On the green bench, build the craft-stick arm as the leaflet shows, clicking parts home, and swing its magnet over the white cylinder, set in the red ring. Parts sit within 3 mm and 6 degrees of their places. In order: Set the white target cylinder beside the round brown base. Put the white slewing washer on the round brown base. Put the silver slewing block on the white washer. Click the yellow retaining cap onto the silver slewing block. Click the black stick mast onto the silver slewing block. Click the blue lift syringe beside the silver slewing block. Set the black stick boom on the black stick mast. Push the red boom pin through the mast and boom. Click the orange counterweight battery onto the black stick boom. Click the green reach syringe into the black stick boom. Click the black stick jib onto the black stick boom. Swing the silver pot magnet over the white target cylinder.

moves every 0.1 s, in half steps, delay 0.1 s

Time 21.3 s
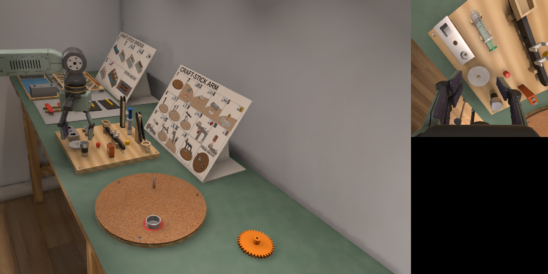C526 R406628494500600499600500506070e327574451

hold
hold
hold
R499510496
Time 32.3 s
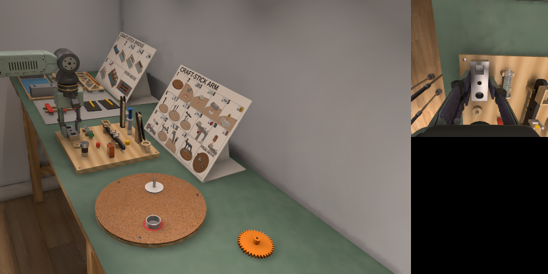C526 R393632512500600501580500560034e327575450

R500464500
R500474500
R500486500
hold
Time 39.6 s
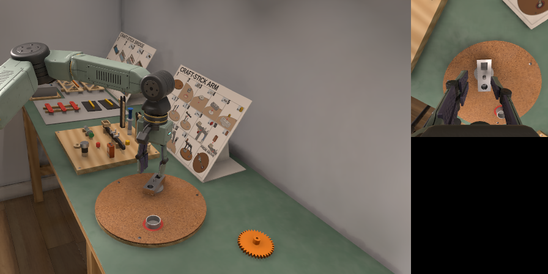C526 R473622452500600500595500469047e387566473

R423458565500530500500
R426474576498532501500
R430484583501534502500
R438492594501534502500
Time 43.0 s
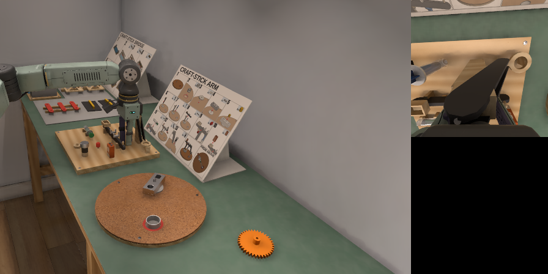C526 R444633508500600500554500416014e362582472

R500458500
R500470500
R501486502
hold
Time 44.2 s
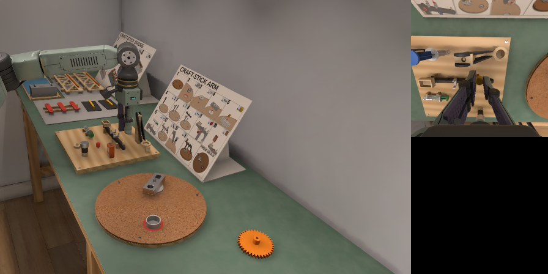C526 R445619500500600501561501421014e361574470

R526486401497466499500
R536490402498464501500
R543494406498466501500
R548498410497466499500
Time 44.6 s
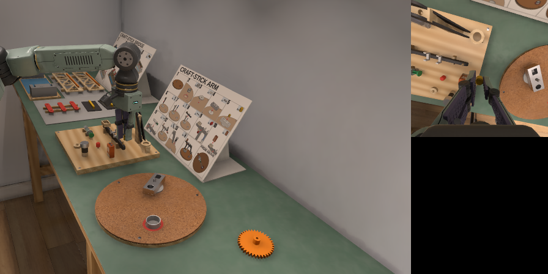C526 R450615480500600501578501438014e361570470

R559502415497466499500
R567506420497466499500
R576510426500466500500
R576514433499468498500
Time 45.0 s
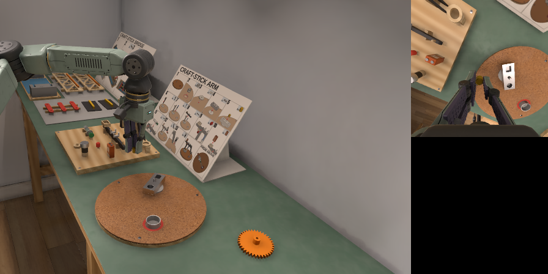C526 R461615462499600500591501459014e373566472

R568522447499472498500
R557528462499478498500
R534532480499488498500
R513530491
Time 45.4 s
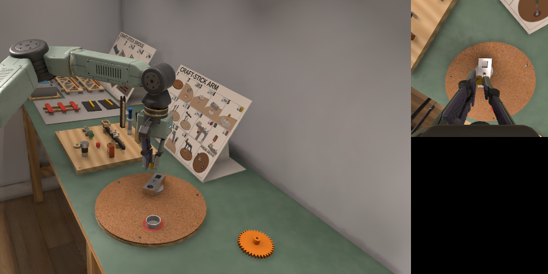C526 R476620450499600500598501479014e389564472

R503520498
R500508500
hold
hold
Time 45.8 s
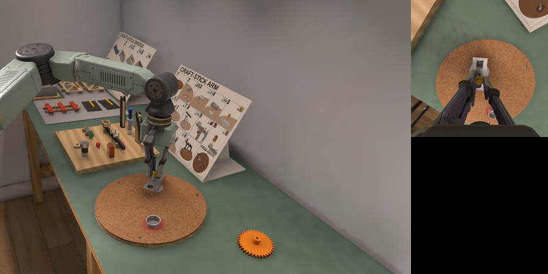C526 R478624449500600500598500480014e390566473

R500504500
R498506501
R498506501
hold
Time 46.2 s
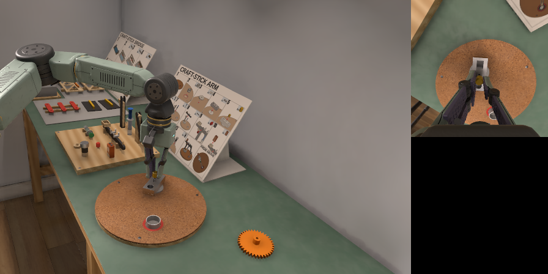C526 R477625449500600500598500480014e390566473

hold
hold
R500510500
R500520500
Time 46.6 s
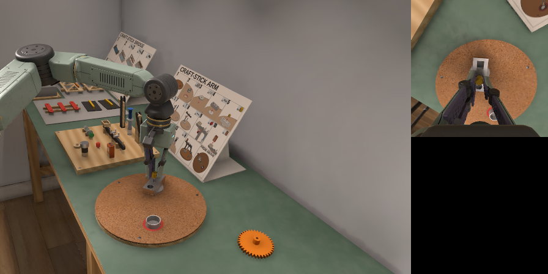C526 R477625449500600500598500480014e390566473

R500524500
R500524500
R500516500
hold
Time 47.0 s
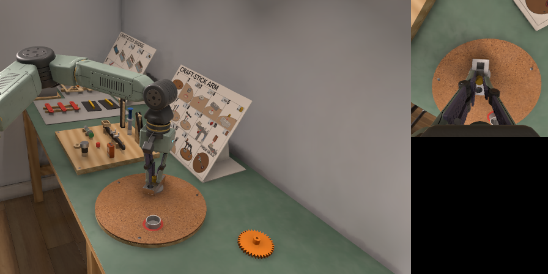C526 R477629449500600500598500480014e390568473

hold
R500504500
R500498500
R500496500
hold
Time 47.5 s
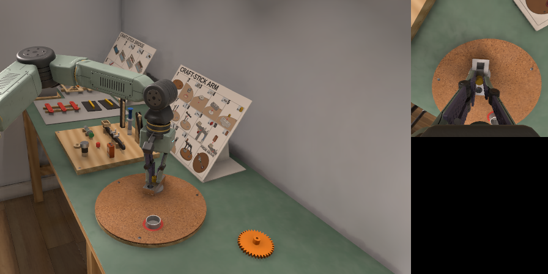C526 R477629449500600500598500480014e390568473

hold
R500496500500500500515
hold
hold
hold
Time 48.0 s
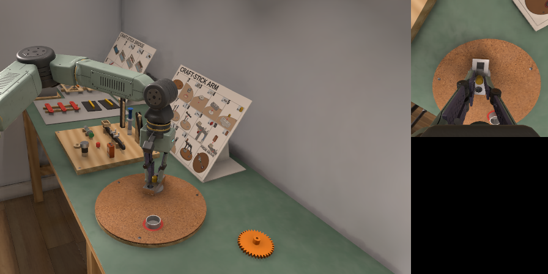C526 R477628449500600500598500480022e390568473

hold
hold
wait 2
R498478504500498500500
R493454514500496500504
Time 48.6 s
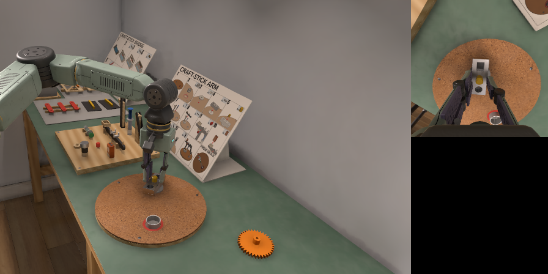C526 R477628449500600500598500480029e390568473

R481440539500490500500
R470440563500484500500
R463446578500480500500
R458452585500478500500
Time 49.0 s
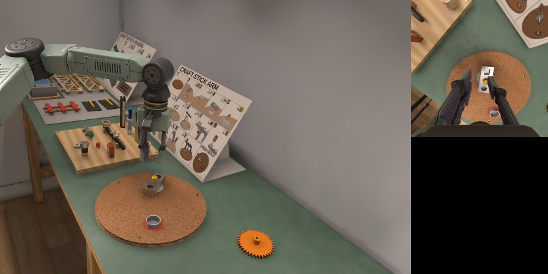C526 R473616459500600500599500489033e385563472

R456460589501478502500
R456464589501478502500
R454466593500476500503
R454470590500478500500
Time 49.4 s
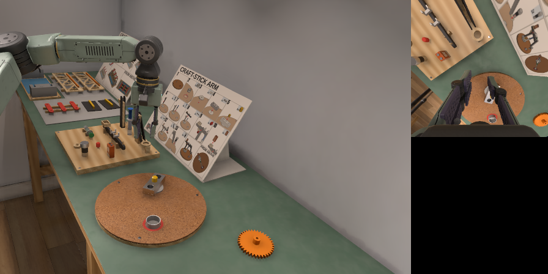C526 R463607478500600500600500505033e375560470

R453472596501476502497
R455476595501476502500
R455478595503476501500
R454482593503476501500
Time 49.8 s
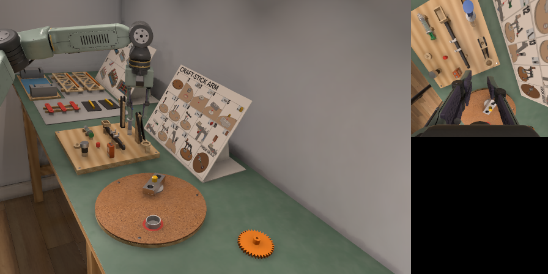C526 R453601498500600499597500523031e370559469

R452484594503476501500
R453486596500476500500
R453488596500476500500
R455494595503476501500
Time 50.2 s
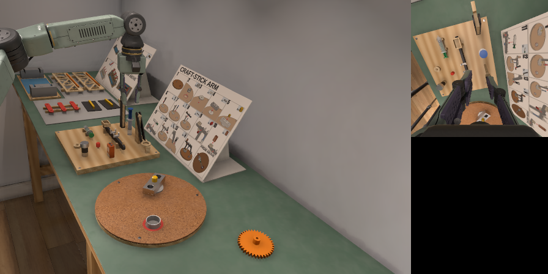C526 R443597519500600499592500540031e371558469

R457500594503476501500
R459506590503478501500
R467514573503482501500
R478518550503488501500
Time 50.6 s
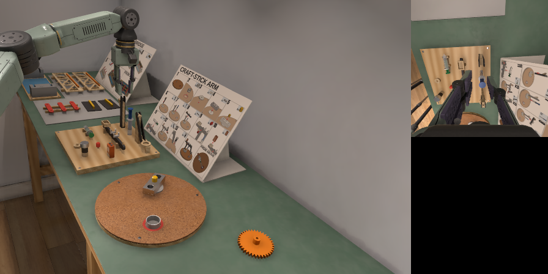C526 R434597538501600499583500555031e377559470

R491512526
R498504508501498502500
hold
hold
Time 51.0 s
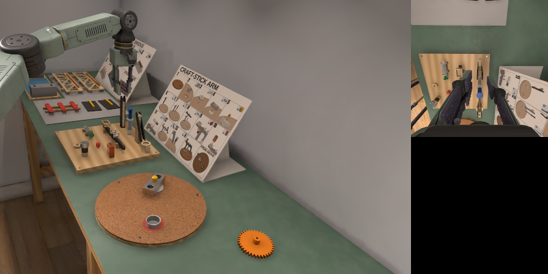C526 R431599543500600499581500559031e381561471

hold
hold
R502522499500500500494
R503546501
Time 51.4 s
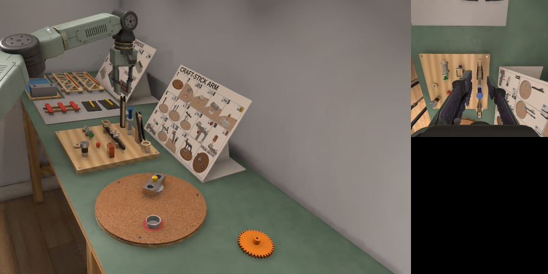C526 R432600543500600500581500558031e381561471

R501556502
R500550500
R500528500
hold
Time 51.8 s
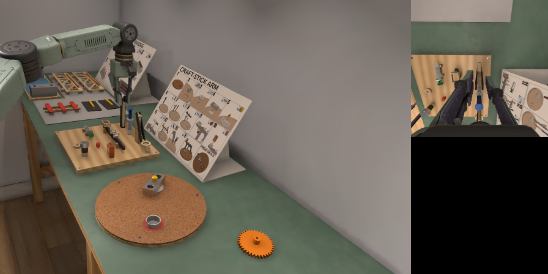C526 R432610543500600499581500558025e378565472

hold
hold
R500500500502500499482
hold
hold
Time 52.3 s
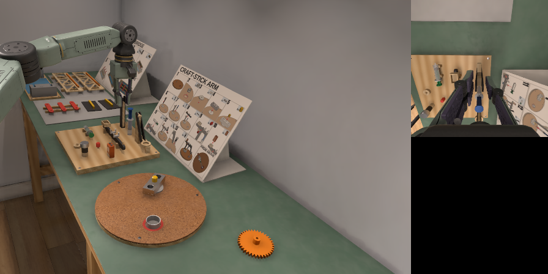C526 R432611543500600500581500558024e378566472

hold
hold
hold
R500492500
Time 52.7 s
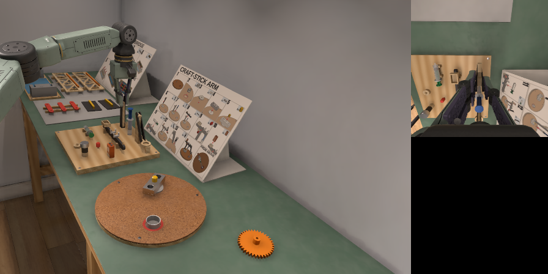C526 R432611543500600500581500558014e377566472

R500476500
R502464499
R502464499
R500476500
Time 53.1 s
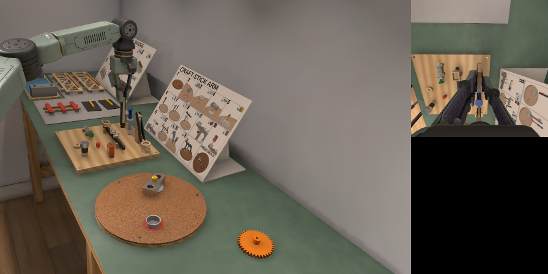C526 R432605543501600500581499559014e379564472

R500490500
hold
hold
R497486485500504500500
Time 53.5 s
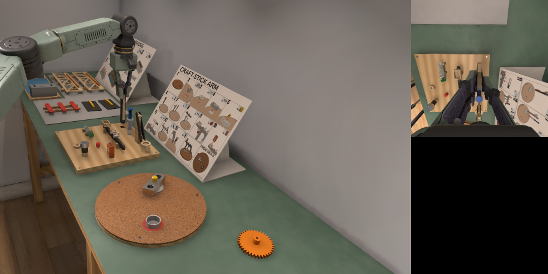C526 R432603543500600500581500558014e380562472

R497470463500508500500
R496458436500514500500
R496458411498520501500
R501462396498524501500
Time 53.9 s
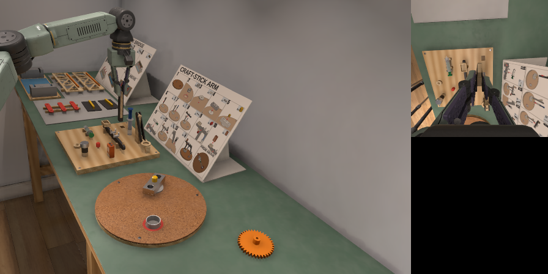C526 R431597533500600501585499552014e373559470

R506468393497524499500e445474474
R515474392497526499500
R522478392497528499500
R532482392497528499500
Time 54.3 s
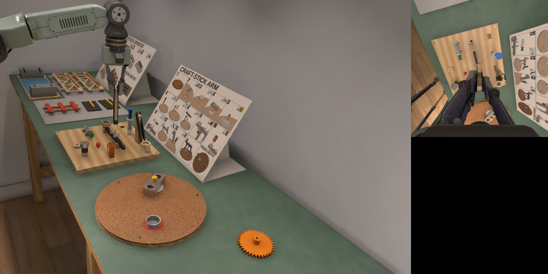C526 R433591510500600502594499535014e360554464

R538484395496528501500
R548488399496528501500
R557492402497530499500
R566496408499530498500
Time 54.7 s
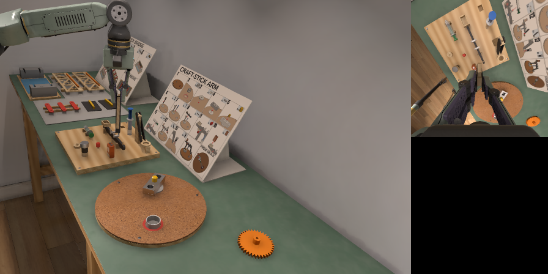C526 R442588489500600501599500516014e358551462

R573500411499530498500
R578504419497528499500
R584508425498526501500e571488513
R589514431500526500500
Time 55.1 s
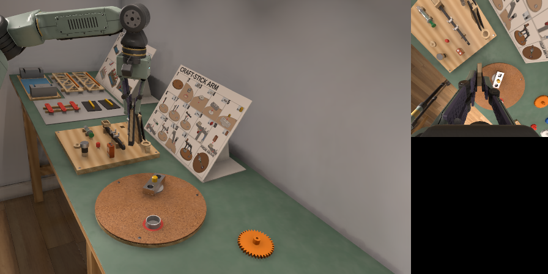C526 R457588470500600500600500494014e368550465

R589522436499526498500
R580532451499522498500
R568540462499516498500
R542544477501510497500
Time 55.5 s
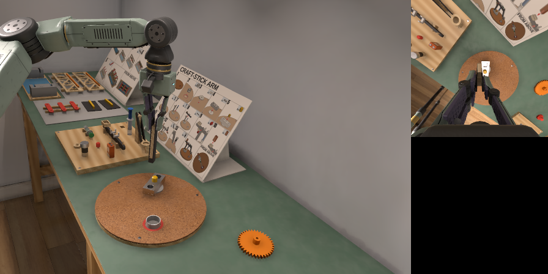C526 R475593458500600500597500477014e386550467

R518542491
R504526499
hold
hold
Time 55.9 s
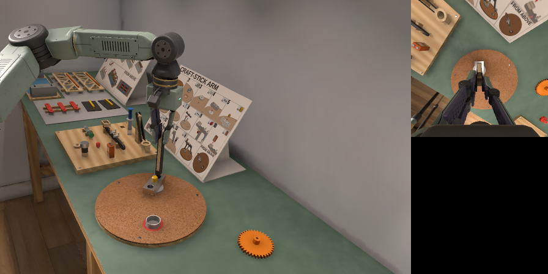C526 R479600456501600500597499474014e391553469

hold
R500510500
R500518500
R500522500
R500520500
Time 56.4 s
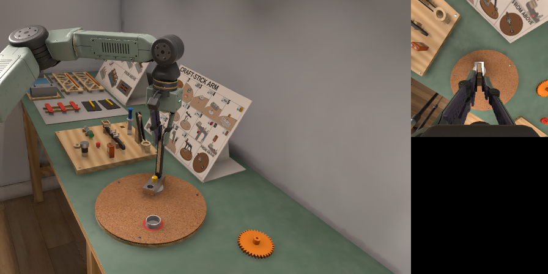C526 R479602456501600500597499474014e390554469

R500522500
R500520500
R500512500
hold
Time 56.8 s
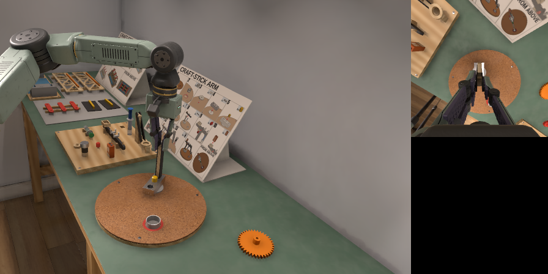C526 R479606456501600500597499474014e390556470

hold
R500502500
R500496500
hold
R500496500
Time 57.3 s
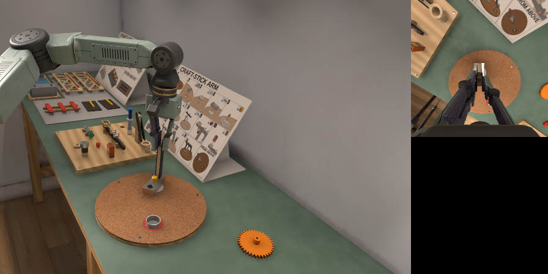C526 R479606456501600500597499474014e390556470

hold
hold
R500498500500500500514
hold
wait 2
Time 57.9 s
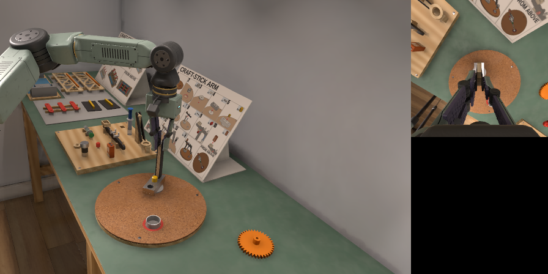C526 R479606456501600500597499474018e390556470

R500500500
hold
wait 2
R500474500
R499448503
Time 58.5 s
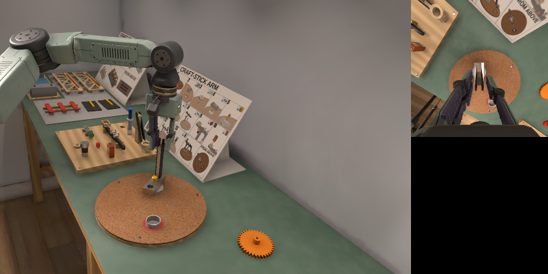C526 R479606456501600500597499474028e390556470

R493432512
R486430526500498500508
R474442551498496501500
R462458573500494500500
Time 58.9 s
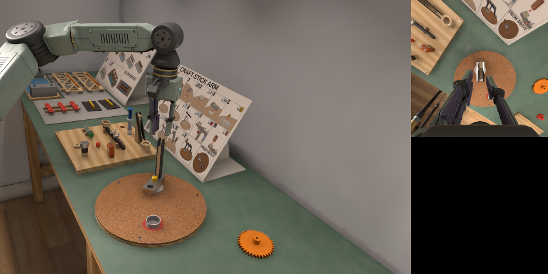C526 R478593459501600500597499474029e389551468

R455476588500492500500e462496497
R454492590501492502500
R452504594501492502500
R452512594500492500500
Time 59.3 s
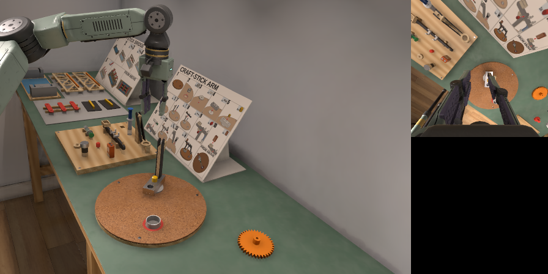C526 R469587476501600500598499480036e382550467

R451516593500492500500
R453520589501492502500
R453526591501492502500
R454530590501494502500
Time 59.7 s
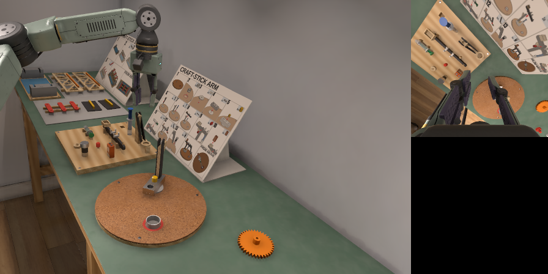C526 R459590496501600499599499485036e376554468

R454534590503492501500
R456536589503492501500
R457542586502492499500
R461544579502494499500
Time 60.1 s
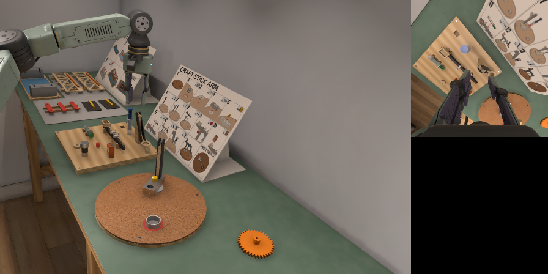C526 R449596515500600499600500491036e375559470

R469538562503496501500
R481530539501498502500
R492516517501498502500
R499506506
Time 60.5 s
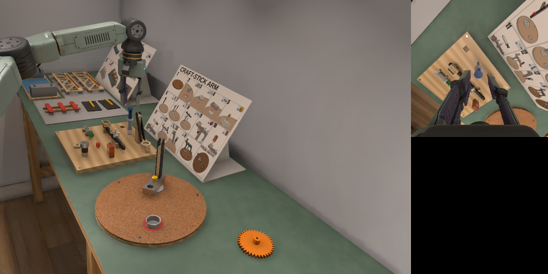C526 R442605528500600499600500494036e375564471

hold
hold
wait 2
R500510500500500500494
R500522500
